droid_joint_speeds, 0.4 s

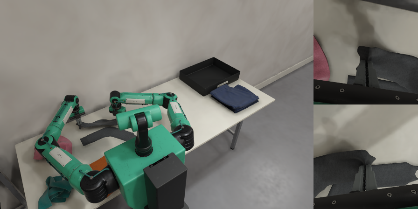R joints 79 27 -75 93 -100 100 -63, 612 -94 923, 0 0 -100, -80 -60 0, 3. L joints 87 22 -84 62 85 -93 41, 751 159 924, 0 1 -100, 1 -100 -1, 3. Torso joints 575. Base. Camera -511 270 2039, 65 -40 -65, -55 -84 -3

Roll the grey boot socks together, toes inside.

[-0.03, 0.06, 0.01, 0.22, 0.02, 0.02, 0.15, 0.96, -0.03, 0.13, 0.02, 0.30, -0.01, -0.02, 0.17, 1.00, 0.000, 0.000, 0.000, 0.000]
